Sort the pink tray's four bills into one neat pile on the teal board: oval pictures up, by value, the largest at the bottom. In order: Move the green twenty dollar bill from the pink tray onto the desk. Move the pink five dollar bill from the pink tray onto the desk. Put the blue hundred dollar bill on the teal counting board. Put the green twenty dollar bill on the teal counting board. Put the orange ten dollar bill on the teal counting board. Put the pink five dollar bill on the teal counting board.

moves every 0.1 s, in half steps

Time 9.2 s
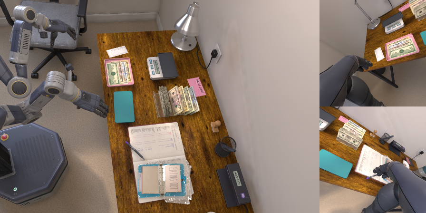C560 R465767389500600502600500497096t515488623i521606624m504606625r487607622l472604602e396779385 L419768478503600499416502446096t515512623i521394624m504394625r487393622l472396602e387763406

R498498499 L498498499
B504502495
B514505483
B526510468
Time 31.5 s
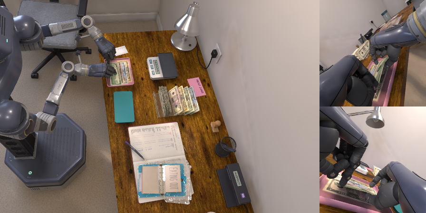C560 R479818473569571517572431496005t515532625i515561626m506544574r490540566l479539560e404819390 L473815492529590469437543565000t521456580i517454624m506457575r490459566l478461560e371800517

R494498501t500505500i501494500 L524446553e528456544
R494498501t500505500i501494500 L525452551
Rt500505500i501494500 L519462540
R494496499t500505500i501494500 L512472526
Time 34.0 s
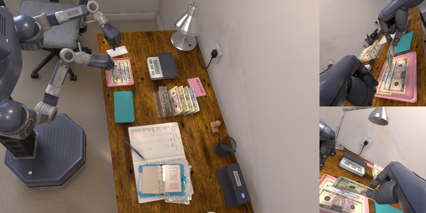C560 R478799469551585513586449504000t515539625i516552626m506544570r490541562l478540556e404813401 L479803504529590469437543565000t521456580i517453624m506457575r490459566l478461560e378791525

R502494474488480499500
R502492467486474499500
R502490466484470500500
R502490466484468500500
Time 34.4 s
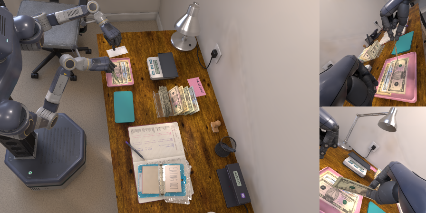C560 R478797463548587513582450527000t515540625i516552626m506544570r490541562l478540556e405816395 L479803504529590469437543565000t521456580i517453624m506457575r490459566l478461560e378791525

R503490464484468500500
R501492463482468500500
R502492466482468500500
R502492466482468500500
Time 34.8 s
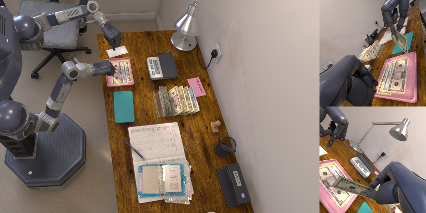C560 R479795455545588513572456553000t514540625i516552626m506544570r490541562l478540556e407818391 L479803504529590469437543565000t521456580i517453624m506457575r490459566l478461560e378791525

R503492464482468500500
R503492464482466500500
R502492466484468500500
R502492466484468500500
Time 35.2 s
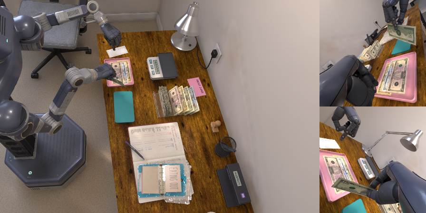C560 R479794448542590512557464574000t514540625i516552626m506544570r490541562l478540556e411818389 L479803504529590469437543565000t521456580i517453624m506457575r490459566l478461560e378791525

R502494466482468500500
R502494467482468500500
R502494467482468500500
R502494466482468500500
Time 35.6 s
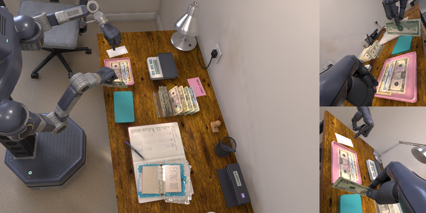C560 R480793441540591509536475590000t514540625i516552626m506544570r490541562l478540556e417816390 L479803504529590469437543565000t521456580i517453624m506457575r490459566l478461560e378791525

R502496467484468500500e528484513
R502496467484468500500
R502496467482468500500
R502496467482468500500
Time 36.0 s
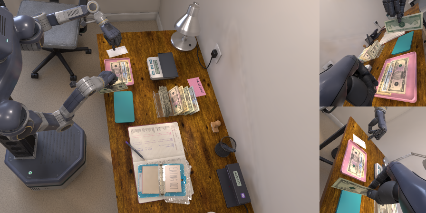C560 R480792434538592506513488598000t513540625i517552626m506544570r490541562l478540556e424813392 L479803504529590469437543565000t521456580i517453624m506457575r490459566l478461560e378791525

R501498469482468500500
R501498469482470500500
R502498467484472498500e544488478
R502498467485472494500e564496433
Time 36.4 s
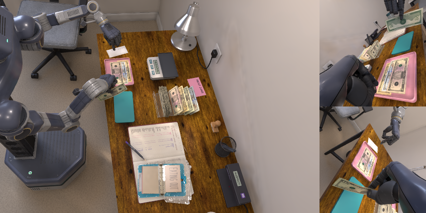C560 R481792428539592503490501599000t513540625i517552626m506544570r490541562l478540556e432810390 L479803504529590469437543565000t521456580i517453624m506457575r490459566l478461560e378791525

R501500463483472492500e570498406
R500504459482472489500e560492404
R498506458482472488500e548488411
R498504458484472488500e540486421
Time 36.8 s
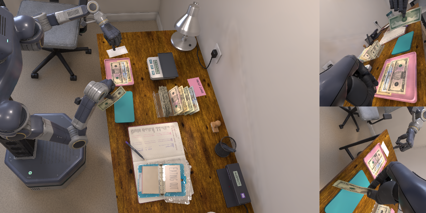C560 R481793419547588500469516594000t513540625i517552626m506544570r490541562l478540556e445808370 L479803504529590469437543565000t521456580i517453624m506457575r490459566l478461560e378791525

R500506459484470490500e532482429
R501506461482470489500e526480436
R501506461482470488500e521480439
R499508461484470488500e516482442
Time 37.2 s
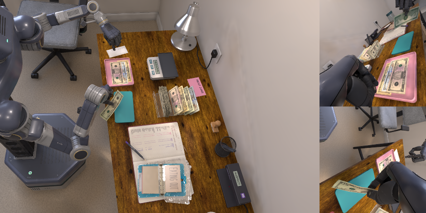C560 R482794411555584500451532581000t513540625i517552626m506544570r490541562l478540556e451804355 L479803504529590469437543565000t521456580i517453624m506457575r490459566l478461560e378791525

R499508461484470488500e514482442
R501508461482472488500e513478439
R501510461482472488500e509472438
R499510461482470488500e505470435
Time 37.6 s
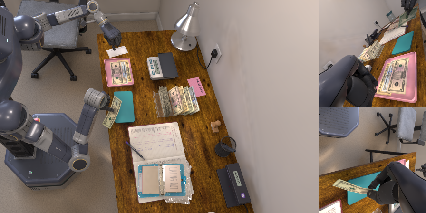C560 R482796403563578502439547564000t512540625i517552626m506544570r490541562l478540556e453799342 L479803504529590469437543565000t521456580i517453624m506457575r490459566l478461560e378791525

R499510463482470488500e505468435
R499510463484470488500e503464435
R501510461484470488500e500460434
R501512461482472488500e496454433
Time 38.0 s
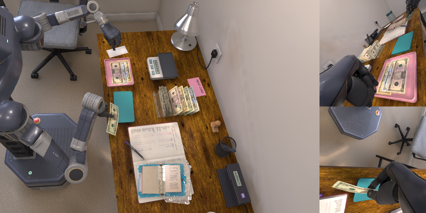C560 R483798395569572508432560542000t512540625i517552626m506544570r490541562l478540556e454792328 L479803504529590469437543565000t521456580i517453624m506457575r490459566l478461560e378791525

R501512463482472488500e495450437
R499512463482470488500e492448438
R500512465482470488500e489450444
R500512467484472488500e485458453
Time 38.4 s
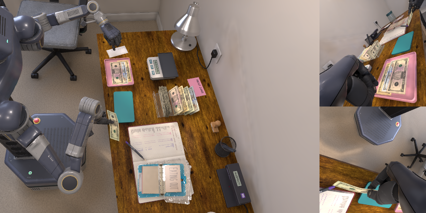C560 R484801387573566514432571517000t512540625i517551626m506544570r490541562l478540556e452781314 L479803504529590469437543565000t521456580i517453624m506457575r490459566l478461560e378791525

R500518467486476488500e478476462
R500524465490482489500e468498463
R500536465497490489500
R500548465501496488500
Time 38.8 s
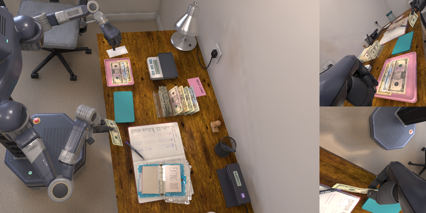C560 R484808380577561519437578506000t512540625i517551626m506544570r490541562l478540556e444780306 L479803504529590469437543565000t521456580i517453624m506457575r490459566l478461560e378791525

R499552471503500486500
R496550483503500486500
R490542491502500490500
R483534494501500494500
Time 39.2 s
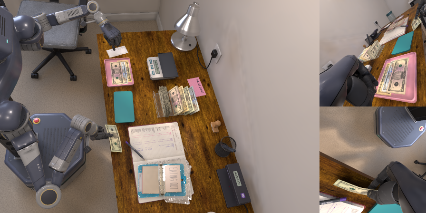C560 R483818377582554520444583507000t512540625i517551626m506544570r490541562l478540556e432787301 L479803504529590469437543565000t521456580i517453624m506457575r490459566l478461560e378791525

R481528493
R483526494
R488520497
hold
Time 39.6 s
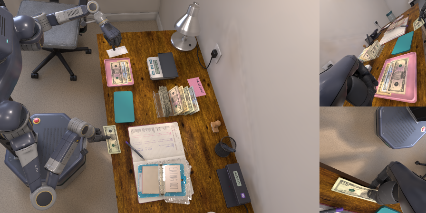C560 R480823376582553520445583507000t512540625i517551626m506544570r490541562l478540556e426790300 L479803504529590469437543565000t521456580i517453624m506457575r490459566l478461560e378791525

hold
hold
hold
hold
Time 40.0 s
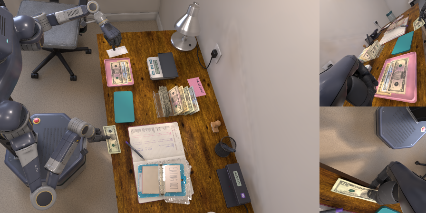C560 R480823376582553520445583507000t512540625i517551626m506544570r490541562l478540556e426790300 L479803504529590469437543565000t521456580i517453624m506457575r490459566l478461560e378791525

hold
hold
hold
hold
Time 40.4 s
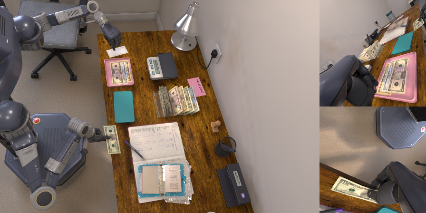C560 R480823376582553520445583507000t512540625i517551626m506544570r490541562l478540556e426790300 L479803504529590469437543565000t521456580i517453624m506457575r490459566l478461560e378791525

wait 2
R496500499500502500500
R496500501500506500500
R493498502500506500500
R493500502500504500500
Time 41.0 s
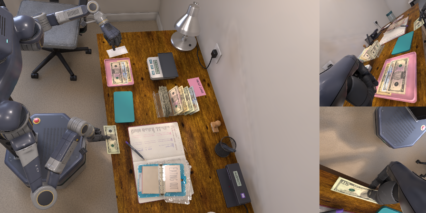C560 R480823376583553517445583509000t512540625i517551626m506544570r490541562l478540556e427791300 L479803504529590469437543565000t521456580i517453624m506457575r490459566l478461560e378791525

R494506501
R496510499
R500506498t503504499i500498499m500500501r500500501l501499501
R503500497t503501499i500501500m500500503r500500502l500500502
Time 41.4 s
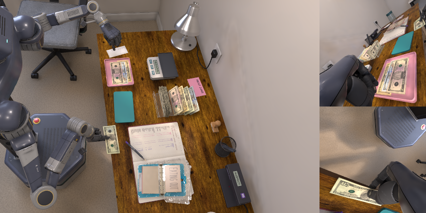C560 R479824377583553517445583509000t512540625i517551626m506544570r490541562l478540556e426791301 L479803504529590469437543565000t521456580i517453624m506457575r490459566l478461560e378791525

R503500497t503494499i499509500m500500504r500498503
R502504499t503501499i499503500m500500504r500499503l500500502
R502506499t502493500i498513500
R502506499t501498500i500504500
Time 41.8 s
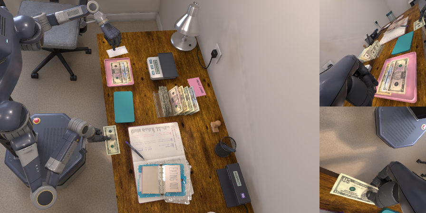C560 R480825376583553517445583509000t515537624i516556626m506544574r490540565l478540558e426791301 L479803504529590469437543565000t521456580i517453624m506457575r490459566l478461560e378791525

R500508498t500492500i499508500r500500501l500500501
R499508498
R499504498
Rl501499501
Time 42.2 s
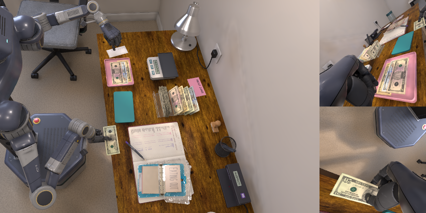C560 R481827376583553517445583509009t515529624i515564626m506544575r490540566l478539559e425792300 L479803504529590469437543565000t521456580i517453624m506457575r490459566l478461560e378791525

hold
hold
R477498494 L494520484
R457492492 L489544469
R458472502498498510500 L487556462e480534472
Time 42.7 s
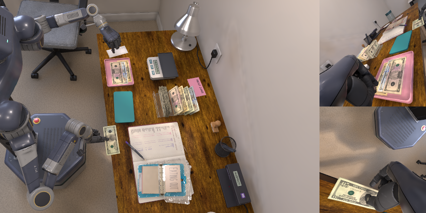C560 R476826375583553517445583509009t515529624i515564626m506544575r490540566l479539560e422792299 L478808501529590469437543565000t521456580i517453624m506457575r490459566l478461560e377794523

R471452520495494519500 L487558462e478532472
R484442541494492525500 L491552471e484528473
R492438560494494523500t500499500i500502500e623460563 L494542484e491522479
R497446582497496514500e622450575 L496536493e496516485
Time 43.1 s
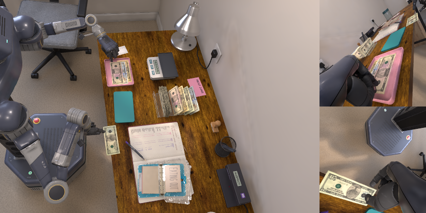C560 R471815383572567518432573504010t515529624i515564626m506544575r490540566l479539560e441786307 L476820495530590469437543565000t521456580i517453624m506457575r490459566l478461560e373800517

R500458595t500498500e612438583 L497532497e497512489
R500464601e595442593 L499516498
R500468601t500498500i500501500e574458600 L499504498
R501472599 L500502490
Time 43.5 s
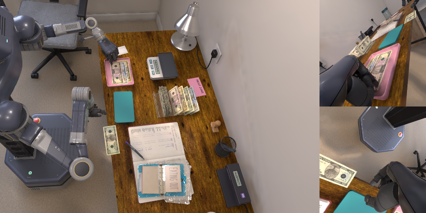C560 R472807405571568518430572503012t515527624i515566626m506544575r490540566l479539560e463775327 L476824495530590469437543565000t521456580i517453624m506457575r490459566l478461560e373802516

R500476601 L503502480
R498484602502500500500 L504500476i500498501
R496492602501500502500 L504500476i500497501
R494504599500502502500 L504502474
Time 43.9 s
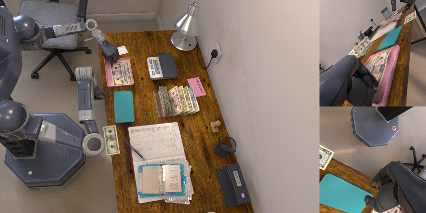C560 R472804427570569518429571503013t515527624i515566626m506544575r490540566l479539560e470770351 L477824491530590469437543565000t521456580i518453624m506457575r490459566l478461560e373803515

R492516599500502502500e504490594 L504502474
R495524598501500502500e495494587
R502526595501500502500e490494584 L500500492
R509526591 Li499500500
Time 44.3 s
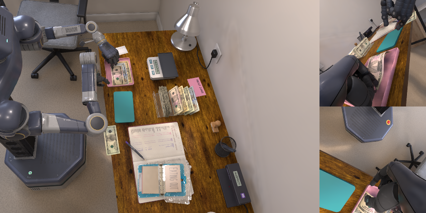C560 R471808449569571516428569504013t515527624i515566626m506544575r490540566l479539560e470768372 L478824488530590469437543565000t521456580i518452625m506457575r490459566l478461560e374804515

R514524586
R515518567
R511512546
R507506522
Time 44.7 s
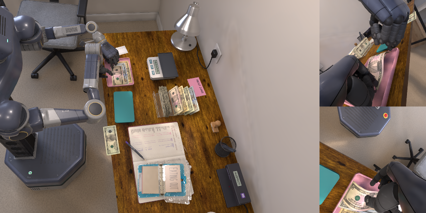C560 R474813465569571516428569504013t515527624i515566626m506544575r490540566l479539560e466768385 L478824488530590469437543565000t521456580i517452625m506457575r490459566l478461560e374804515

hold
R499500498
hold
R500502498
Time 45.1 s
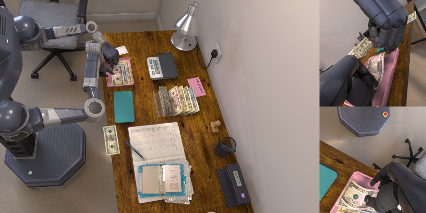C560 R475813466569571517428569504013t515527624i515566626m506544575r490540566l479539560e466768386 L478824488530590469437543565000t521456580i517452625m506457575r490459566l478461560e374804515

R503514503
R509526506
R516526510
R522518510
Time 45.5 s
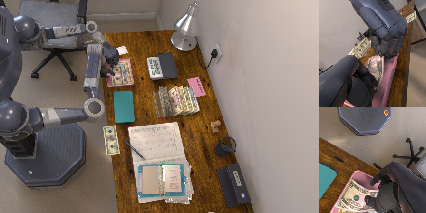C560 R477818468569571516428569504013t515527624i515566626m506544575r490540566l479539560e465770387 L478824488530590469437543565000t521456580i517452625m506457575r490459566l478461560e374804515

R524508512
R521502513 L498500500
R516500518 L496494509
R509498521t500504500i500495500 L492484523
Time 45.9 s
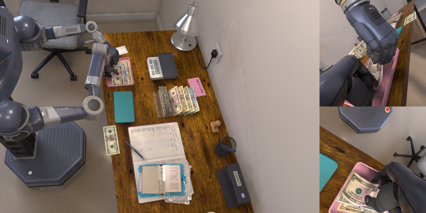C560 R482819471569571516428569504013t515527624i515566626m506544575r490540566l479539560e463769390 L477823488529590469437543565000t521456580i517452625m506457575r490459566l478461560e374803515

R501498515t500505500i500494500 L492462531e499476520
Ri500494500 L495442536e503466530
R496500499t500504500i500494500 L502432544i500501500e514460536
R496500499t500504500i501494500 L509430549e522458538
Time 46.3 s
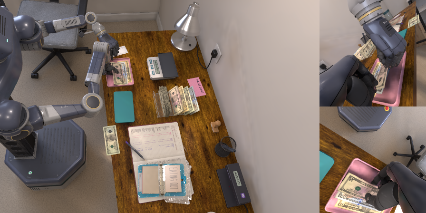C560 R482819473569571517428569504005t515531624i516560626m506544575r490540566l479539560e462769392 L477813497530590469437543565000t521456580i517452625m506457575r490459566l478461560e374797521

R494500501i501494500 L510442544e522464530
Rt500504500i501493499 L507458531e516474520
R494498499t500504500i501494499 L503476515
R494498499t500504500i501495499
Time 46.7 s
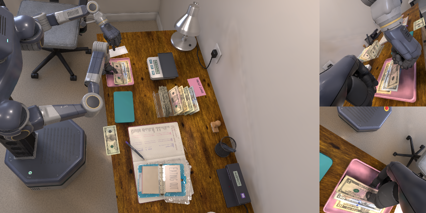C560 R481819474569571517428569504000t515536624i517552625m506544575r490540566l479539560e462769392 L479803504529591469437543565000t521456580i517452624m506457575r490459566l478461560e378791525

R494498501t500504500i500496499
R494500501t500505500
Rt500506500
R494496499t500507500i501496499
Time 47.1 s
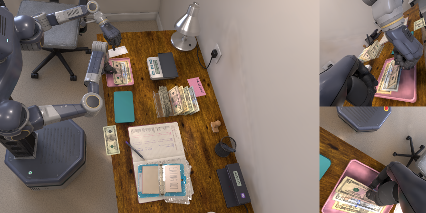C560 R480819474569571517428569504000t515538625i517552626m506544575r490540566l479539560e462769393 L479803504529590469437543565000t521456580i517452624m506457575r490459566l478461560e378791525

R496484499t500508499
R498470500t500508499
R499460496499500504500t501507497i501494498m500500499r500500499l500500499e503476503
R500454492498500508500m500500497r500500498l500500498e504474501
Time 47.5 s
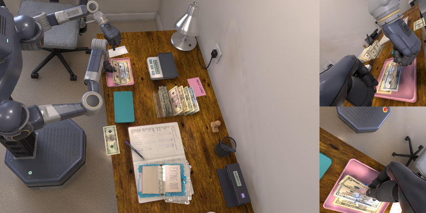C560 R480814474568572516427568503000t515541626i517553626m506544575r490540566l479539560e462766393 L479803504529590469437543565000t521456580i517452624m506457575r490459566l478461560e378791525

R503446486498500510500t500508497i501492497r500500497e506470501
R504442483497500512500t500509498m500500497l500500498
R504448484497502512500m500500497r500501498l500501498
R503460488498502510500
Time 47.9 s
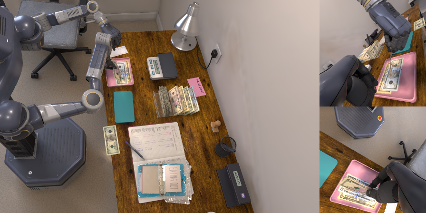C560 R481803471562577515422562502000t515541625i516554626m506544571r490540563l479539557e464760393 L479803504529590469437543565000t521456580i517452624m506457575r490459566l478461560e378791525

R499480494r500501498
Rl500500499
R499498498
hold
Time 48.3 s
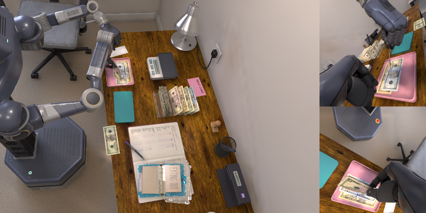C560 R481800471560579514420560502000t515542626i516554626m506544569r491541561l479540556e464759393 L479803504529590469437543565000t521456580i517452624m506457575r490459566l478461560e378791525

hold
hold
hold
hold
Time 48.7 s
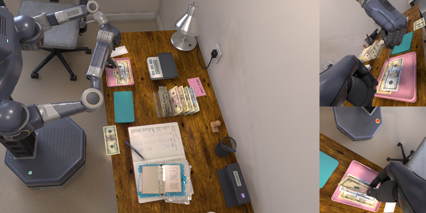C560 R481800471560579514420560502000t515542626i516554626m506544569r491541561l479540556e464759393 L479803504529590469437543565000t521456580i517452624m506457575r490459566l478461560e378791525

hold
hold
hold
R500496473
R503494445500500498500
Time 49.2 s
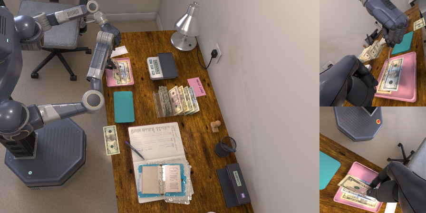C560 R481800467560579514421561502000t515542626i516554626m506544569r491541561l479540556e465759391 L479803504529590469437543565000t521456580i517452624m506457575r490459566l478461560e378791525

R507492421
R507492405500500498500e529514416
R507492397501500496500e525514405
R507492395501500496500e517516403
